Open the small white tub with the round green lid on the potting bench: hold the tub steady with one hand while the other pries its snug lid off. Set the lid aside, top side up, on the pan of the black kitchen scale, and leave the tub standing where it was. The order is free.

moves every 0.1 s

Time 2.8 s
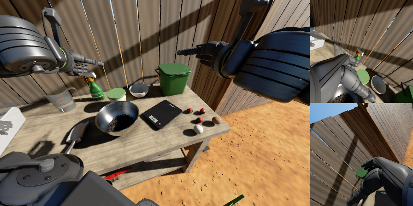C541 R528521330431517570572506569081t513490603i518589604m503590605r489590602l476588586e607536256 L445536344549548572587478456081t513510603i518411604m503411605r489410602l476412586e386527256

R501499498 L500499498
R501497498 L501497498
R501490498e500491500 L501490498e500491501
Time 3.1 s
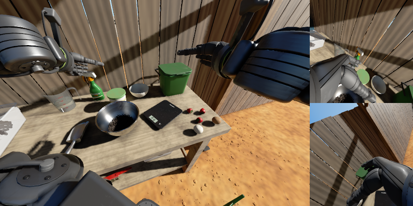C541 R528520330431518570572506569081t513490603i518589604m503590605r489590602l476588586e607536256 L445536344549549572587478456081t513510603i518411604m503411605r489410602l476412586e386527256

R500481498e500482500 L501481498e500482501
R500472498e499474501 L500471499e500474501
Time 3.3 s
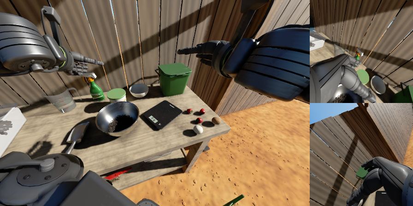C541 R528520330431518570572506569081t513490603i518589604m503590605r489590602l476588586e606535256 L445536344549549572587478456081t513510603i518411604m503411605r489410602l476412586e386526256

R500467498e499470500 L500467498e500471501
R501467498e499470500 L500467498e500470501
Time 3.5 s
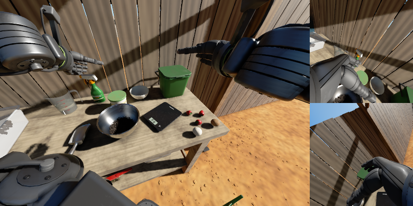C541 R528520330431517570572506569081t513490603i518589604m503590605r489590602l476588586e606535256 L445535344549548572587478456081t513510603i518411604m503411605r489410602l476412586e386526257

R501467499e500470500 L501467498e500470501
R501470499e500471500 L501469499e500470501
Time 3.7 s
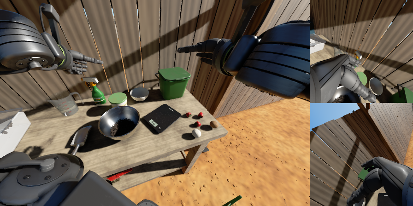C541 R528519330431517570572506569081t513490603i518589604m503590605r489590602l476588586e606535256 L445535344549548572587478456081t513510603i518411604m503411605r489410602l476412586e386526257

R500473499e500473500 L501472499e500471500
R500480498e501477500 L501480498e499475500
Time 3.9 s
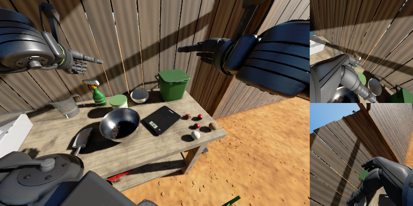C541 R528519330431517570572506569081t513490603i518589604m503590605r489590602l476588586e606535256 L445534344549549572587478456081t513510603i518411604m503411605r489410602l476412586e386526257

hold
L500495498
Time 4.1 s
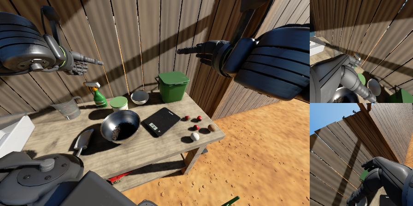C541 R528520330431518570572506569081t513490603i518589604m503590605r489590602l476588586e606535256 L445536344549549572587478456081t513510603i518411604m503411605r489410602l476412586e386526257

hold
hold
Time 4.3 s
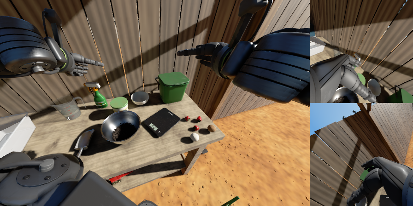C541 R528521330431518570572506569081t513490603i518589604m503590605r489590602l476588586e607536257 L445536344549548572587478456081t513510603i518411604m503411605r489410602l476412586e386527257

hold
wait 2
Lt500502500i500497499m500499500
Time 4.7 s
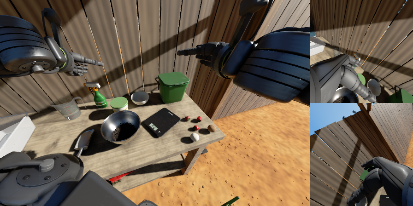C541 R528521330431518570572506569081t513490603i518589604m503590605r489590602l476588586e606536256 L445536344549549572587478456081t513510603i518411604m503411605r489410602l476412586e386527256

Lt500508496i500491495m500494497r500497499l500499499
Lt499514492i500485491m500490494r500490495l499494496
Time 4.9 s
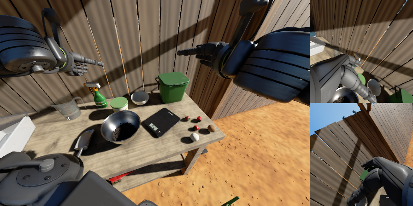C541 R528521330431518570572506569081t513490603i518589604m503590605r489590602l476588586e606536256 L445536344549548572587478456081t513513602i518408603m503409605r489409602l476412586e386527256

Lt498516489i500484489m500483489r500487492l499491493
Lt500513490i500486489m500488491r500486490l498485486
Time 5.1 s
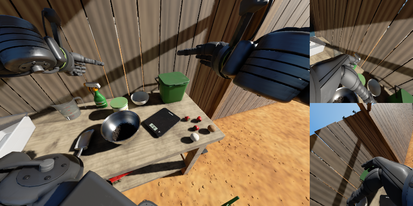C541 R528521330431518570572506569081t513490603i518589604m503590605r489590602l476588586e606536256 L445536344549549572587478456081t512523596i518400599m503400599r489401598l476408583e386527256

Lt500508493i500490491m500491493l499489489
Lm500494495r500493494
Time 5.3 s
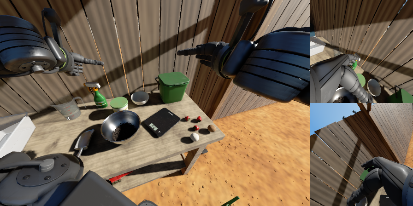C541 R528521330431518570572506569081t513490603i518589604m503590605r489590602l476588586e606536256 L445536344549549572587478456081t512530591i518392593m503393594r489394592l475400576e386527256

Lt501502498i500498497r500495496
Lm500498498
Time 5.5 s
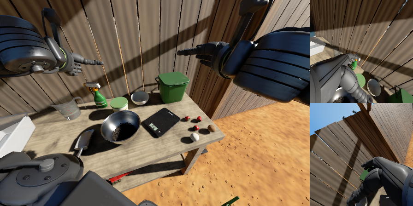C541 R528521330431518570572506569081t513490603i518589604m503590605r489590602l476588586e606536256 L445536344549548572587478456081t512531589i518390590m503390591r489391589l476399575e386527256

R500498498501499499500 Ll499497497
R498495499504498497500
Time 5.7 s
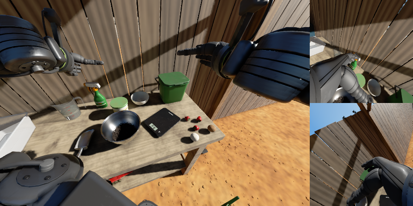C541 R528521330431518570572506569081t513490603i518589604m503590605r489590602l476588586e607536256 L445536344549549572587478456081t513531589i518390590m503389591r489389588l475398574e386527256

R494491499510495493500 Ll499497496
R489486499517491488500 Ll499497497
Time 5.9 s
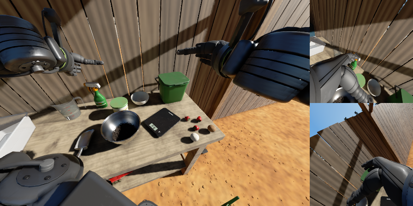C541 R527520330430517569571502571081t513490603i518589604m503590605r489590602l476588586e606536256 L445536344549549572587478456081t513531589i518390590m503389591r489389588l475397572e386527256

R484482497524488482500
R478479493531485476500
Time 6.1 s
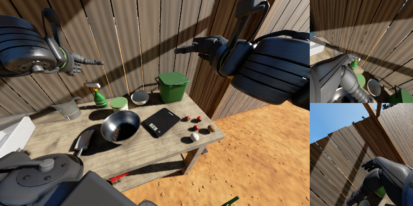C541 R524517330427515567566488574081t513490603i518589604m503590605r489590602l476588586e607537257 L445536344549548572587478456081t513531589i518390590m503389591r489389588l474395570e386527256

R472479487538483468500
R466483480545481460500
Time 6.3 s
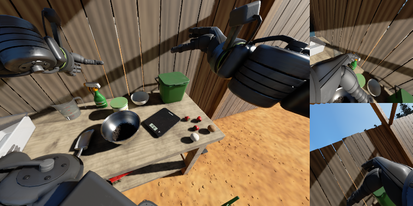C541 R520513329424515563555464575081t513490603i518589604m503590605r489590602l476588586e607538257 L445536344549549572587478456081t513531589i518390590m503389591r489389588l474395570e386527256

R462492472552480453500
R459506464558480446500e505515499
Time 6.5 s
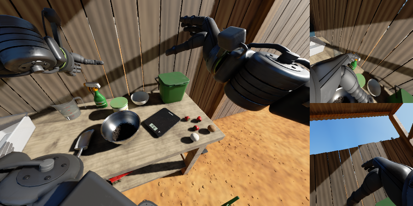C541 R514511325421517559535434566081t513490603i518589604m503590605r489590602l476588586e607540257 L445536344549549572587478456081t513531589i518390590m503389591r489389588l474395569e386527256

R458524458562481439500
R460545456566482433500
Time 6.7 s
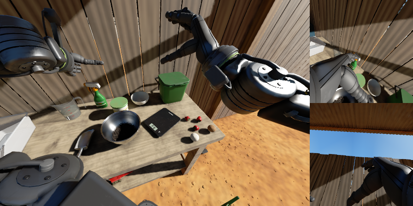C541 R507513319422523558505409542081t513490603i518589604m503590605r490590602l476588586e608542256 L445536344549549572587478456081t513531589i518390590m503389591r489389588l474395569e386527256

R465566458569483429500
R476584465571483426500
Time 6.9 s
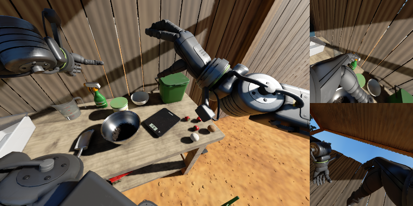C541 R501522313427530561466406506081t513490603i518589604m503590605r490590602l476588586e609544256 L445536344549548572587478456081t513531589i518390590m503389591r489389588l474395569e386527256

R489599475571483424500e505517498
R505607487569483423500e504516498
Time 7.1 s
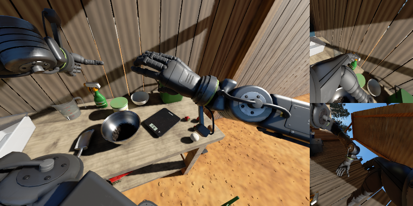C541 R498537308434533568433432469081t513490603i518589604m503590605r490590602l476588586e610547256 L445536344549548572587478456081t513531589i518390590m503389591r489389588l474395569e386527256

R521609500566484422500e504516498
R536604511561484423500e502515499
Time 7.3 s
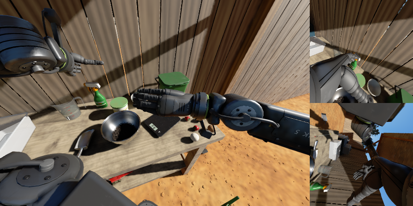C541 R500554307442532575418481445081t513490603i518589604m503590605r490590602l476588586e610550256 L445536344549549572587478456081t513531589i518390590m503389591r489389588l474395569e386527256

R548592520554485426500e503512498
R556577525547487430500e501511499
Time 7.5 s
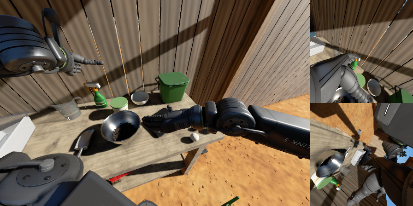C541 R507570310449529581426533441081t513490603i518589604m503590605r490590602l476588586e611552255 L445536344549549572587478456081t513531589i518390590m503389591r489389588l474395569e386527257

R560561527540489435500e502509498
R559546526534491440500e502509499
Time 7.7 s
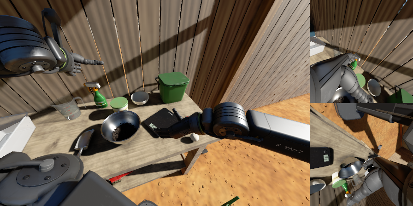C541 R516582315454527584449570450081t513490603i518589604m503590605r490590602l476588586e611554255 L445536344549549572587478456081t513531589i518390590m503389591r489389588l474395569e386527256

R555533523527493448500e501507499
R548521519521496456500e501506500
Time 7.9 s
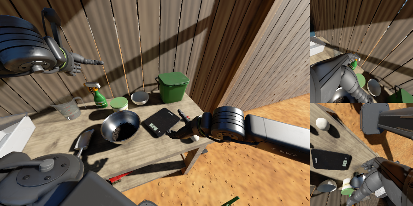C541 R525588319458526587476589462081t513490603i518589604m503590605r490590602l476588586e612556254 L445536344549549572587478456081t513531589i518390590m503389591r489389588l474395569e386527257

R538513515516498466500e500505500 Le499502501
R527507510511499476500e500504500
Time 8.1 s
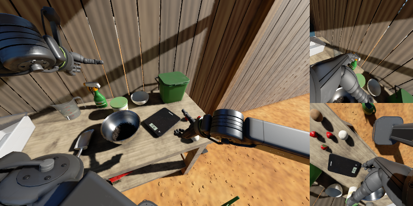C541 R533590322462526589497596471081t513490603i518589604m503590605r490590602l476588586e612556254 L444536344549549572587478456081t513531589i518390590m503389591r489389588l474395569e386527257

R516503505506500485500e498502502
hold
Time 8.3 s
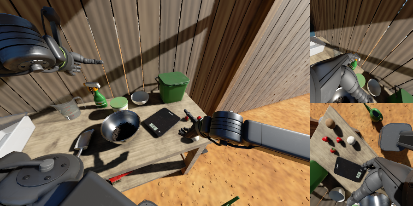C541 R536591324464526590507597475081t513490603i518589604m503590605r490590602l476588586e612557254 L445536344549548572587478456081t513531589i518390590m503389591r489389588l474395569e386527257

hold
R501499499
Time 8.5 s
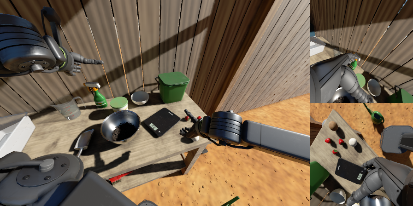C541 R537591324465526590510596476081t513490603i518589604m503590605r490590602l476588586e612557254 L445536344549548572587478456081t513531589i518390590m503389591r489389588l474395569e386527257

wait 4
R500499498
R500498497
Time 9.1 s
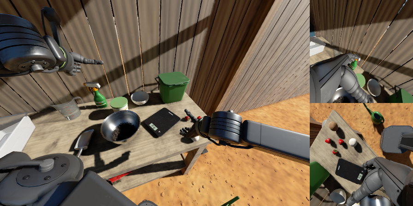C541 R537591324465526590510596475081t513490603i518589604m503590605r490590602l476588586e612557254 L445536344549549572587478456081t513531589i518390590m503389591r489389588l474395569e386527257

hold
hold
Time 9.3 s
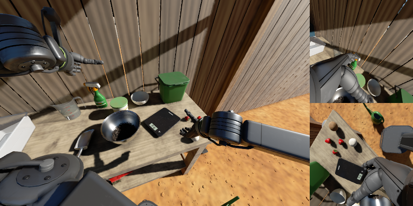C541 R537591324465526590510596476081t513490603i518589604m503590605r490590602l476588586e612557254 L445536344549548572587478456081t513531589i518390590m503389591r489389588l474395569e386527257

R501499498
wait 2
L497511506502505499500e498503491
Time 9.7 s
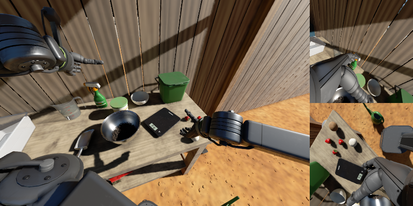C541 R537591324465526590510596476081t513490603i518589604m503590605r490590602l476588586e612557254 L445536344549548572587478456081t513531589i518390590m503389591r489389588l474395569e386527257

L493524515505509498500e495512487
L488538524507515497500
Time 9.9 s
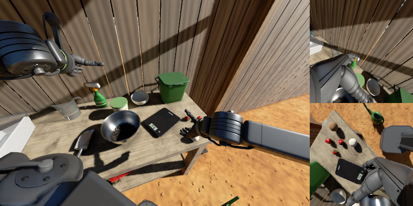C541 R537591324465526590510596476081t513490603i518589604m503590605r490590602l476588586e612557254 L444539346552547571585478452081t513531589i518390590m503389591r489389588l474395569e385528255

L485546528509517496500
L484551531509519496500
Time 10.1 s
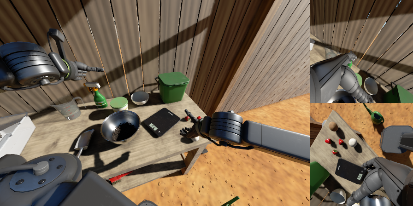C541 R537591324465526590510596476081t513490603i518589604m503590605r490590602l476588586e612557254 L442545350560543568580479444081t513531589i518390590m503389591r489389588l474395569e384532253

L484554532509520496500
L484555532509520496500
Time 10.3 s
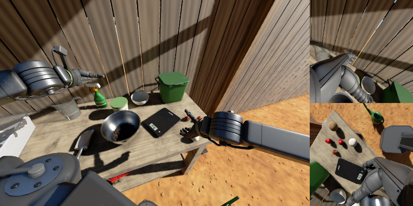C541 R537591324465526590510596475081t513490603i518589604m503590605r490590602l476588586e612557254 L440553356568537563573480434081t513531589i518390590m503389591r489389588l474395569e383537252

L484555532509520496500
L484555532510520496500
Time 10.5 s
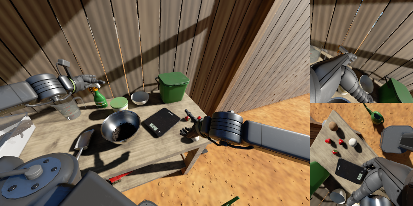C541 R537591324465526590510596475081t513490603i518589604m503590605r490590602l476588586e612557254 L438562361576532557564482425081t513531589i518390590m503389591r489389588l474395569e382541254

L484555532510520496500
L484555532509520496500
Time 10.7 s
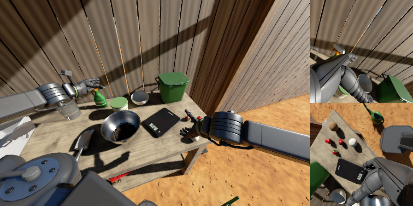C541 R537591324465526590510596475081t513490603i518589604m503590605r490590602l476588586e612557254 L435570366582527550555484418081t513531589i518390590m503389591r489389588l474395569e381545258

L485555533509520496500
L485555534509520496500e507515555
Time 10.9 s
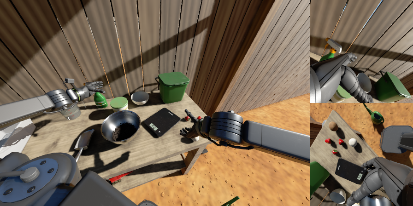C541 R537591323465526590510596475081t513490603i518589604m503590605r490590602l476588586e612557254 L433579371588523541545487411081t513531589i518390590m503389591r489389588l474395569e381548264

L485554533509519496500
L486551532509518497500
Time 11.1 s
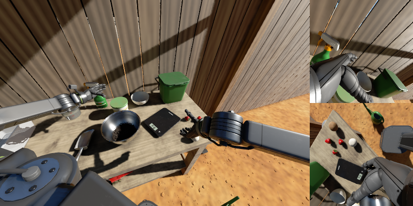C541 R537591323465526590510596475081t513490603i518589604m503590605r490590602l476588586e612557254 L431587377593519532534491406081t513531589i518390590m503389591r489389588l474395569e383550274

L487546529509517497500
L489540525508515497500
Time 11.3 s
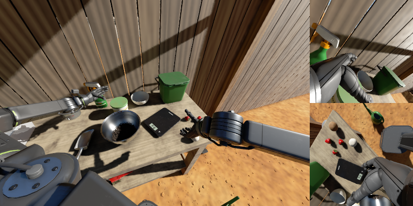C541 R537591323465526590510596475081t513490603i518589604m503590605r490590602l476588586e612557254 L428595382596515523524495403081t513531589i518390590m503389591r489389588l474395569e386554283

L491532520506512498500
L495521512504508499500
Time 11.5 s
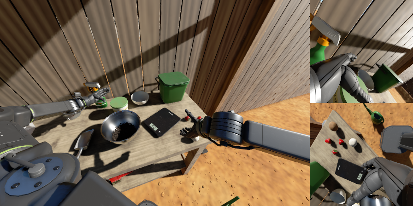C541 R537591323465526590510596475081t513490603i518589604m503590605r490590602l476588586e612557254 L427601385598513516516499401081t513531589i518390590m503389591r489389588l474395569e390558292

hold
hold
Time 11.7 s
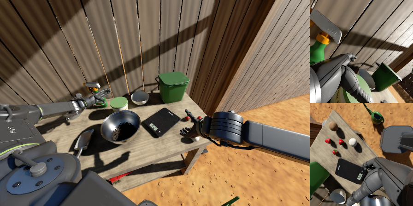C541 R537591323465526590510596475081t513490603i518589604m503590605r490590602l476588586e612557253 L426604386598512513513500401081t513531589i518390590m503389591r489389588l474395569e392560295

L500499499
hold
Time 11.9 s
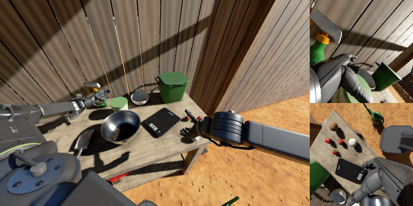C541 R537591323465526590510596476081t513490603i518589604m503590605r490590602l476588586e612557254 L426604387598512513513500401081t513531589i518390590m503389591r489389588l474395569e392560296

hold
hold
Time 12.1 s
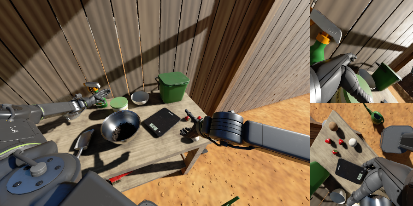C541 R537591323465526590510596476081t513490603i518589604m503590605r490590602l476588586e612557254 L426604387598513513513500401081t513531589i518390590m503389591r489389588l474395569e392560296

hold
hold
L501497497
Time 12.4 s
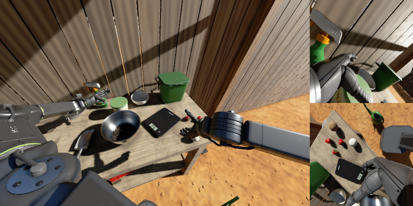C541 R537591323465526590510596475081t513490603i518589604m503590605r490590602l476588586e612557254 L426604387598513513513500401081t513531589i518390590m503389591r489389588l474395569e392560296

hold
hold
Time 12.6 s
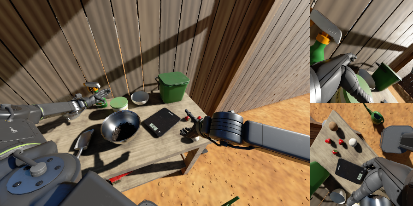C541 R537591323465526590510596476081t513490603i518589604m503590605r490590602l476588586e612557254 L426604387598513513513500401081t513531589i518390590m503389591r489389588l474395569e392560296

hold
hold
R496500502t500505501i500495501m500495500r500495500l500497502 L501513499
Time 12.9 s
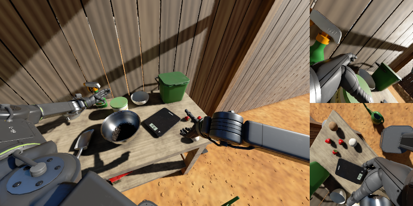C541 R537591323465526590510596475081t513490603i518589604m503590605r490590602l476588586e612557254 L426604387598513513513500401081t513531589i518390590m503389591r489389588l474395569e392560296

R492500505t500510501i500490501m500489500r500489500l500492504 L501528499
R488500508t500511501i500487501m500488500r500488500l500491504 L502545500
